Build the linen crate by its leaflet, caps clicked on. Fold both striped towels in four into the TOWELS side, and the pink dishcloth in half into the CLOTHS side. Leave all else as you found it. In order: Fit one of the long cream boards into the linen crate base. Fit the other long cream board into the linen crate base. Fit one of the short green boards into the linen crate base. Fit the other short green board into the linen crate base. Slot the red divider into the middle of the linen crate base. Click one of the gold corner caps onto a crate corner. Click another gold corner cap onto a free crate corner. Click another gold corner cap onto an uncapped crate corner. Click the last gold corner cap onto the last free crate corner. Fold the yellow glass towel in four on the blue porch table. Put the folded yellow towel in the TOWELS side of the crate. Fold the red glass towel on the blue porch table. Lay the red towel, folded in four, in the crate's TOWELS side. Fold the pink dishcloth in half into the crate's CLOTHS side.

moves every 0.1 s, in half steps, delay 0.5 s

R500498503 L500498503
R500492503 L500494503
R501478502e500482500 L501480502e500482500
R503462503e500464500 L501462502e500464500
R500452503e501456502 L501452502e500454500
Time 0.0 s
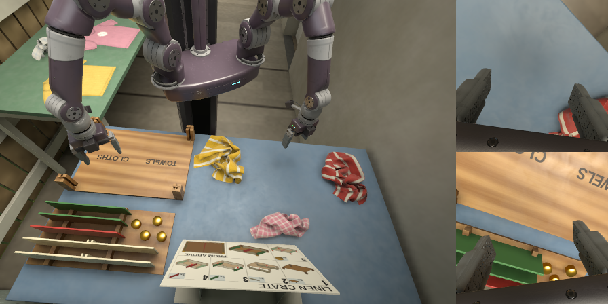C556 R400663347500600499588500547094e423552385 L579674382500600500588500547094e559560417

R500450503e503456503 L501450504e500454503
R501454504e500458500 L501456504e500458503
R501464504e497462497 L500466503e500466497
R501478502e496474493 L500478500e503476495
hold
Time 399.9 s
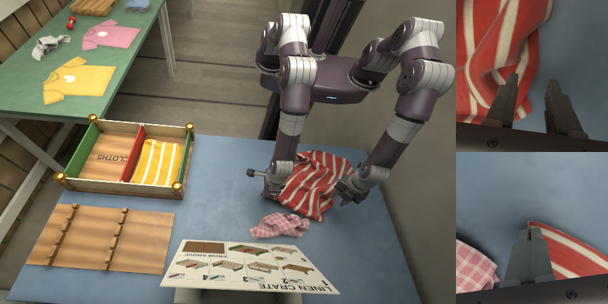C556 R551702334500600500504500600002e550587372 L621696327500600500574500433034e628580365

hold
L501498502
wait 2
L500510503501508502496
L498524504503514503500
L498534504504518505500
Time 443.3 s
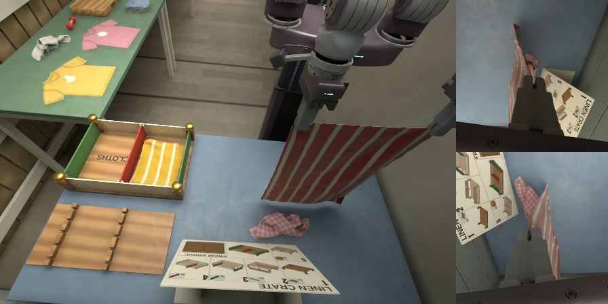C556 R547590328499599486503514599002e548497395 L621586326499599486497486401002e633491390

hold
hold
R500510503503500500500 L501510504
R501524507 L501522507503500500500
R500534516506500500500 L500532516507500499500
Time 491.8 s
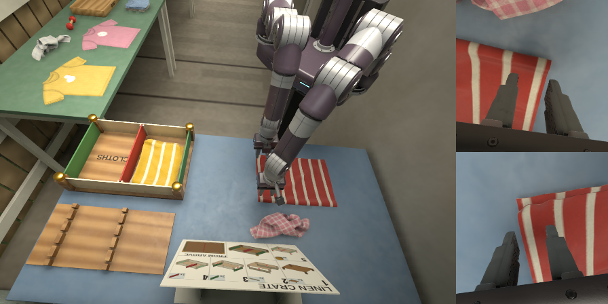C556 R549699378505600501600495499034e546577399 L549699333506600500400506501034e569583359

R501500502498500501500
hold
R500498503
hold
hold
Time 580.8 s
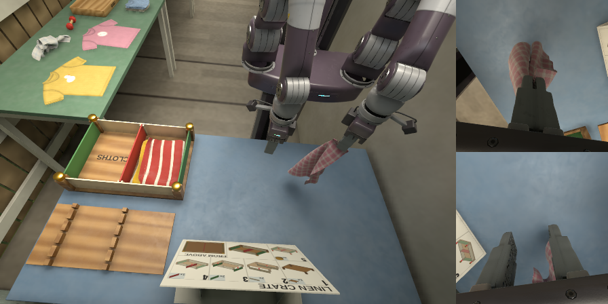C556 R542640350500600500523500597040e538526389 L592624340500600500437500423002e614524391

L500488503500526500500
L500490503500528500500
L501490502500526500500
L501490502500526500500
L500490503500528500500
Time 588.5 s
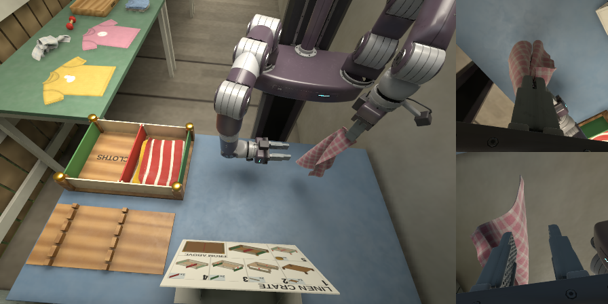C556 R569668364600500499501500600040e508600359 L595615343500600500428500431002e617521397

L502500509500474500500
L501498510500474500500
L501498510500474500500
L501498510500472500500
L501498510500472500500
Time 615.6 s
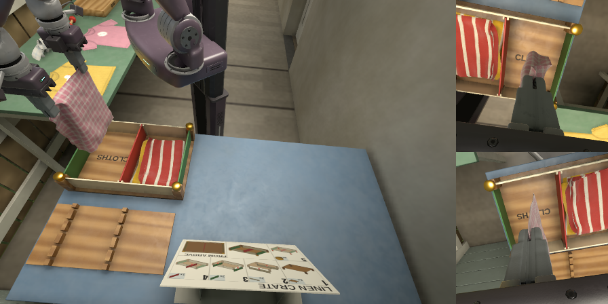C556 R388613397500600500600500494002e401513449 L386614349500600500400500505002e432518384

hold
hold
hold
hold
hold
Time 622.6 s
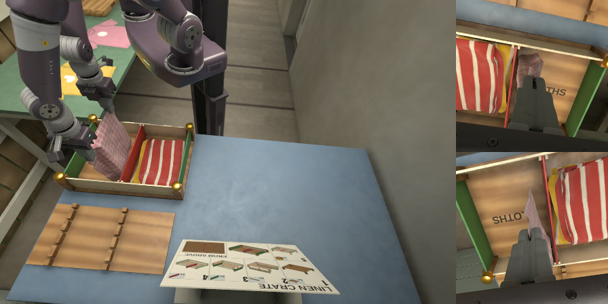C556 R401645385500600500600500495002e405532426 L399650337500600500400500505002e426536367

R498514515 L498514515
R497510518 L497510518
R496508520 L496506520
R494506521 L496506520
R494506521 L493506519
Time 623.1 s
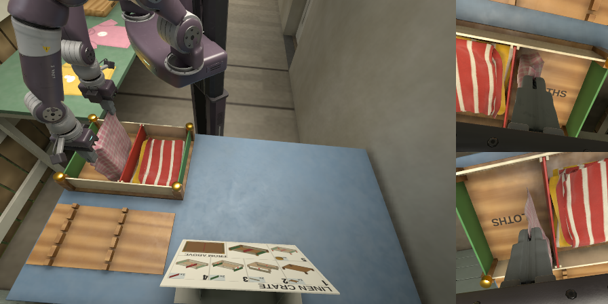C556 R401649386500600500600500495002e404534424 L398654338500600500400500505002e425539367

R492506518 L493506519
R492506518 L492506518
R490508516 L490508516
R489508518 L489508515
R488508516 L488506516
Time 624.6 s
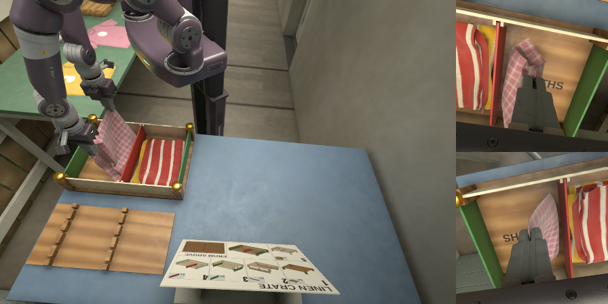C556 R393657397500600500600500495002e399536425 L391661349500600500400500505002e417543371

hold
hold
hold
hold
hold
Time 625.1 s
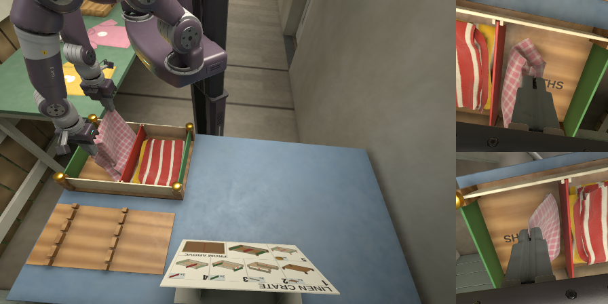C556 R393657397500600500600500495002e398536425 L391662349500600500400500505002e417543371

R504488502 L503488500
R506478500 L506478498
R507470496 L507466496
R509464495 L509460495
R507460496 L508458493
R505458496 L505458496
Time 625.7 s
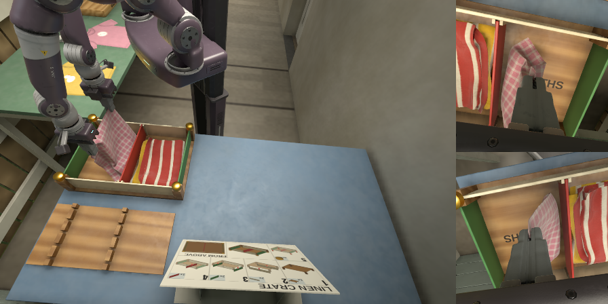C556 R393657397500600500600500495002e399535425 L391661349500600500400500505002e418543371

R500458500 L500456500
R495458504 L496456501
R491460505 L493458504
R484464506 L488460505
R475472508 L480466507
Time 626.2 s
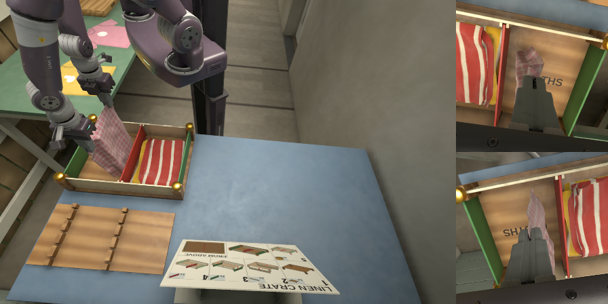C556 R395647396500600500600500495002e401529430 L393652347499600500400499505002e422535373

R468480509 L470472508
R463490506 L463486506
R461500505 L460498506
R460504506 L457504506
R461506507 L460506506
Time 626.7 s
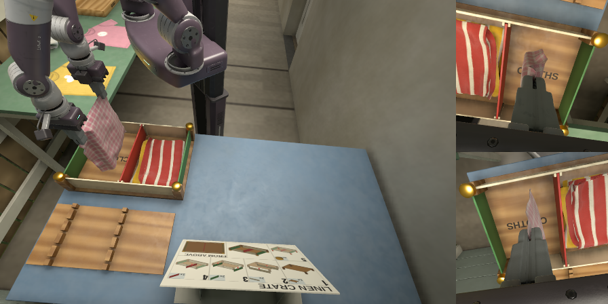C556 R392637396500600500600500495002e400523436 L391640348499600500400499505002e425529377

R463508509 L461506507
R464506508 L461506507
R470504505 L470504505
R480502504 L480502504
R493500504 L490500504
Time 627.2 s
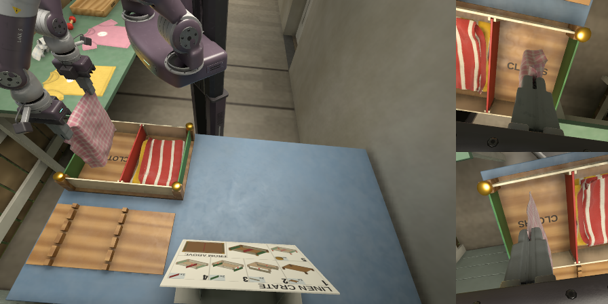C556 R382636397500600500600500495002e394524437 L380639349500600500400500505002e419533378

L498498501
hold
hold
hold
hold
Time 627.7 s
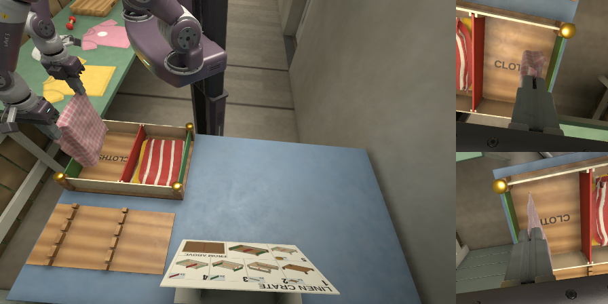C556 R373638398500600500600500495002e390525437 L371641350500600500400500505002e415537378

hold
hold
hold
hold
hold
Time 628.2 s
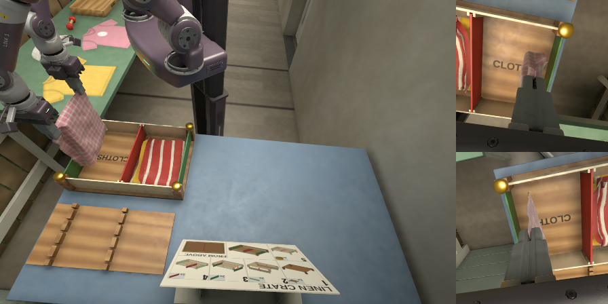C556 R374638398500600500600500495002e390525437 L371640350500600500400500505002e415537378

hold
hold
hold
hold
hold
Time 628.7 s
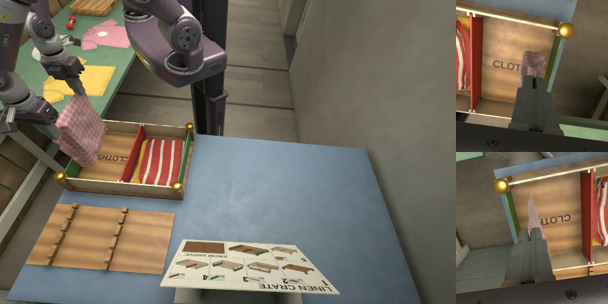C556 R374638398500600500600500495002e390525437 L371640350500600500400500505002e415537378

hold
hold
R496504501 L497504503
R490508504 L491508502
R484512503 L486514502
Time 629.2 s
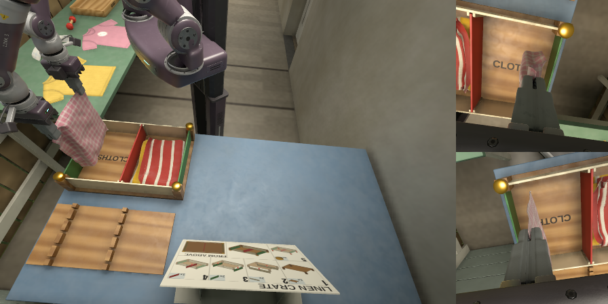C556 R374638398500600500600500495002e390525437 L371640350500600500400500505002e415537378

R481516503500500500500 L481518503
R481518503 L481518503
R481518503 L484518503
R484520503 L487520503
R491522502 L490522504
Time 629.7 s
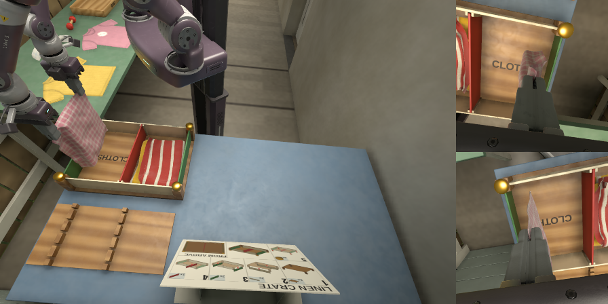C556 R372639398500600500600500495002e388527436 L370642350500600500400500505002e413539377

R500524503 L496524501
R508524503 L504524502
R517518501 L514518501
R524510500 L523514501
R528508502 L527510500
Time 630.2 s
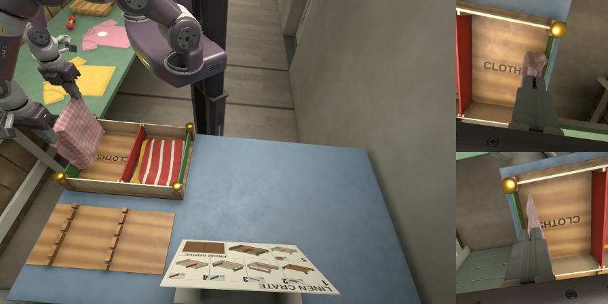C556 R367645398500600500600500495002e384531433 L365648350500600500400500505002e409545377

R528506502 L530506501
R530506501 L530506501
R527508500 L527506500
R524512500 L527510500
R523514501 L524514500
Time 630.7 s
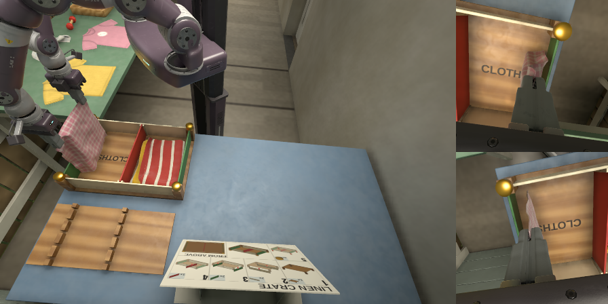C556 R370650398500600500600500495002e386534430 L367654350500600500400500505002e409546376

R523516501 L524516500
R523518501 L523516501
R521520503 L523516501
R520518501 L520516501
R517514501 L517514501
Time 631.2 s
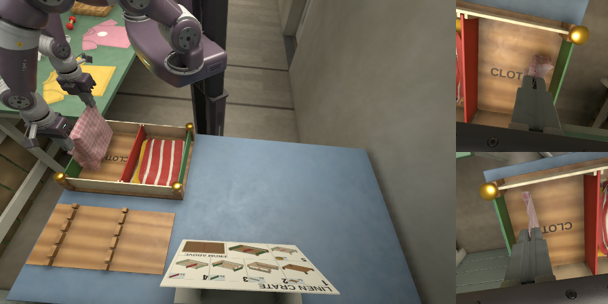C556 R378653398500600500600500495002e389535428 L375657349500600500400500505002e412546374

R510508502 L511508501
R505504503 L504502502
R503500503
hold
L501498502
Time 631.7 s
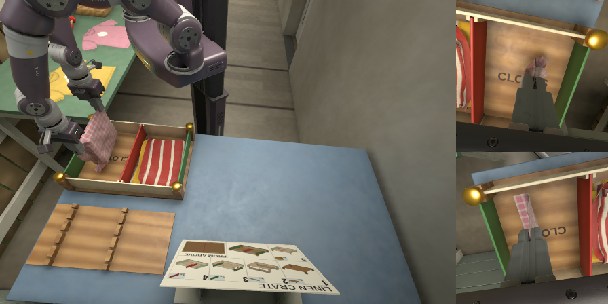C556 R383659397500600500600500495002e392539425 L381662349499600500400499505002e413547372

hold
hold
hold
R497490503499500498500 L495488504497500500500
R491480502499500496500 L490480504494500500500
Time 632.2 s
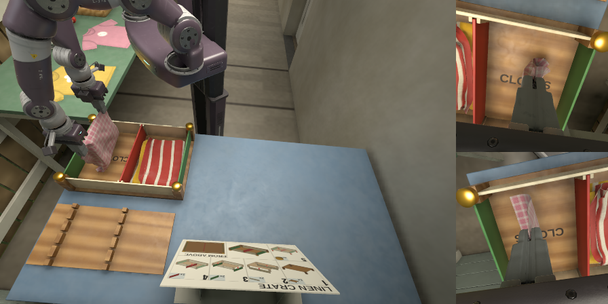C556 R384660397500600500600500495002e392539425 L382663349500600500400500505002e413547372

R490476504499500496500 L490476504494502500500
R490476504499500496500 L490476504494502500500
R490476504499500496500 L490476504494500500500
R490478504499500496500 L491476502494500500500
R489478502499500496500 L491478502496500501500
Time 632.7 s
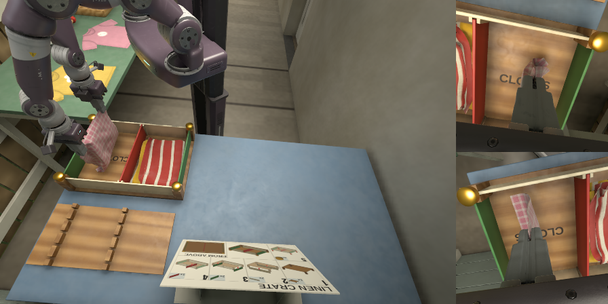C556 R383658397501600500600499495002e391538426 L380661349500600498400500504002e413546373

R491478502499500496500 L491478502494500500500
R494482502498500494500 L494480502492500499500
R497484503496502493500 L497484503490500501500
R500484503496502493500 L500484503489500502500
R501484502498500491500 L500484503487500501500
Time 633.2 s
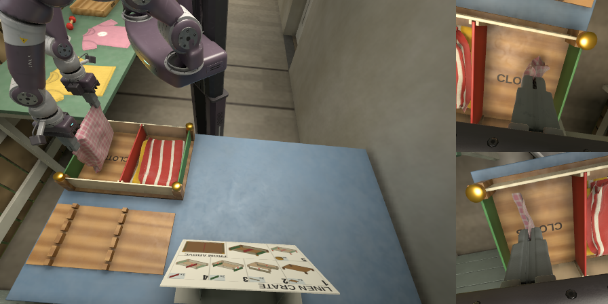C556 R380652397505600498600494496002e389534430 L378655349499600493400500505002e413542377

R501484502498500491500 L500484503487500501500
R501484502498500491500 L501484502489500499500
R501484502498500491500 L501484502489502499500
R500484503496500493500 L500484503487502501500
R500484503496500493500 L500484503487500501500
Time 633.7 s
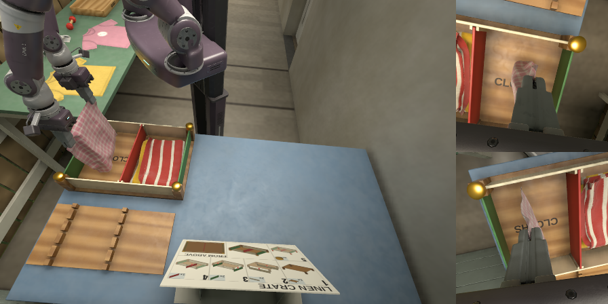C556 R379647398512599496599488496002e386531433 L376650349499599483400500505002e414539381

R501484502498500491500 L500484503490500501500
R501490502 L501490502494500500500
hold
hold
hold
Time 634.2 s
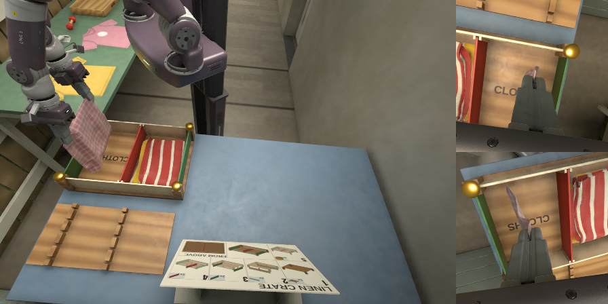C556 R379643398519598493598480496002e385529436 L376646349499596471400500505002e415536385

hold
hold
hold
hold
hold
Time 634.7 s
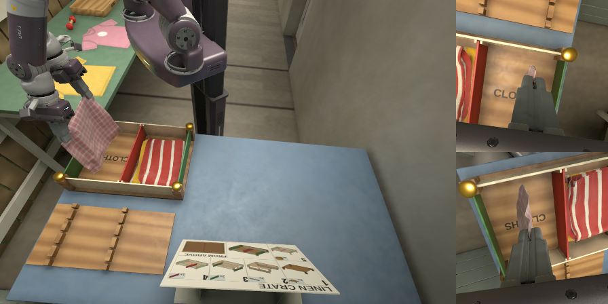C556 R379642398522597493598478496002e384529436 L376645349499595469400500505002e415536386

hold
hold
L503500500
hold
hold
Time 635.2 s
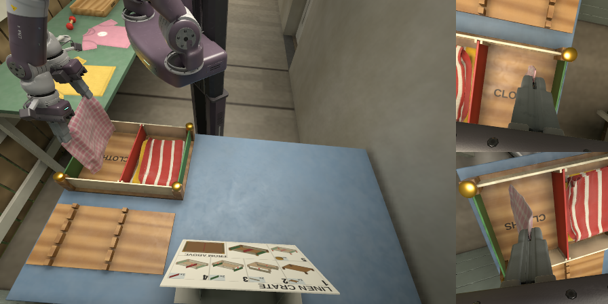C556 R379642398521597493598478496002e384529436 L376645349499595469400500505002e415536386

hold
hold
hold
hold
hold
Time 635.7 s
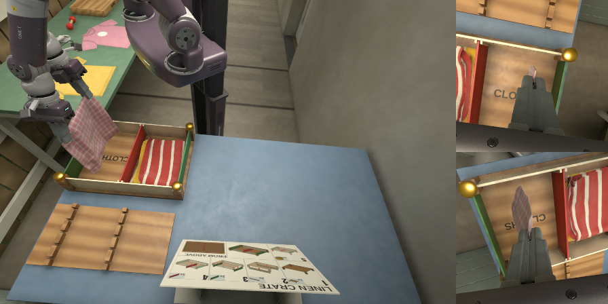C556 R379642398521597493598478496002e384529436 L376646349499595469400500505002e415536386

hold
hold
hold
hold
hold
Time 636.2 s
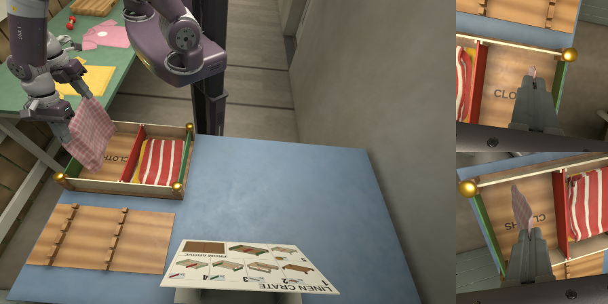C556 R379642398521597493598478496002e384529436 L376646349499595469400500505002e415536386

hold
hold
hold
hold
hold
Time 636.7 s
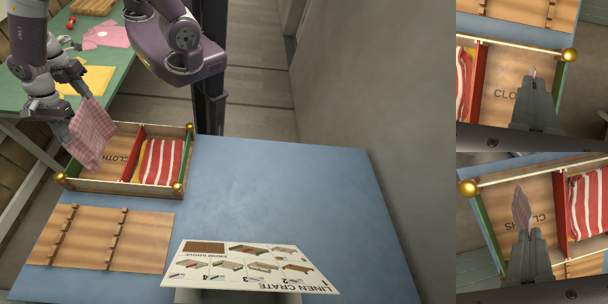C556 R379642398521597493598478496002e384529436 L376646349499595469400500505002e415536386

hold
hold
hold
hold
hold
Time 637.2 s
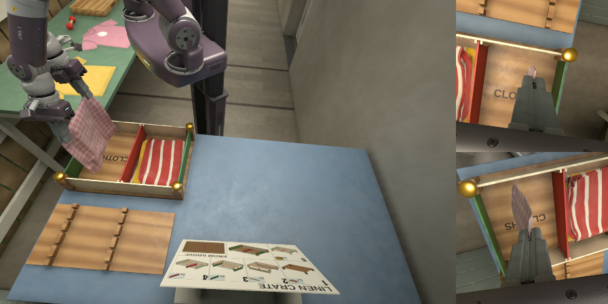C556 R379642398521597493598478496002e384529436 L376646349499595469400500505002e415536386

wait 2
R489502502501500502500 L490500504
R476504503 L477502504
R471506504500500503500 L469504504
R469506504 L469506504
R471504504501500504500 L471504504
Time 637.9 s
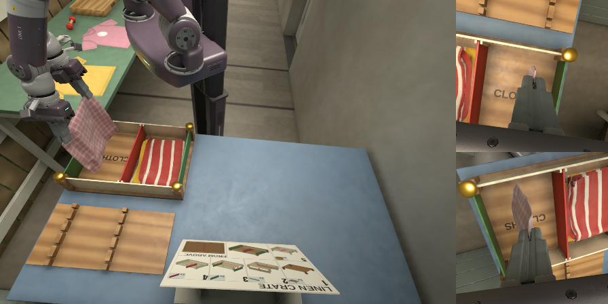C556 R379642398521597493598478496002e384529436 L376646349499595469400500505002e415536386

R474504504 L473502502
R479504503 L479504503
R481506503 L481506503500500503500
R483508505 L483508502
R487508503 L486508502
